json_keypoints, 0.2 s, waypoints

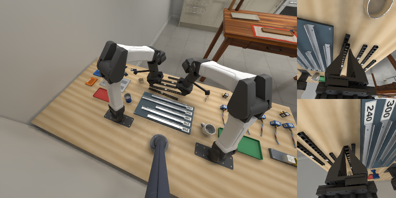R 368 -68 60, 0 22 -98, -100 -1 0, 14. L 366 186 64, 0 -21 -98, 100 1 0, 15. Camera -96 25 631, 49 19 -85, 36 -93 0
{"right": {"points": [367.9, -93.5, 177.6, 384.6, -67.5, 60.4, 350.9, -67.9, 60.4]}, "left": {"points": [366.2, 211.4, 181.2, 383.9, 186.0, 64.0, 348.9, 185.7, 63.9]}}

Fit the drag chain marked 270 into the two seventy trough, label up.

{"right": {"points": [324.9, -98.6, 184.5, 335.9, -73.2, 67.1, 312.2, -73.5, 67.2]}, "left": {"points": [319.2, 207.0, 188.3, 328.4, 181.5, 71.0, 308.4, 181.4, 71.1]}}
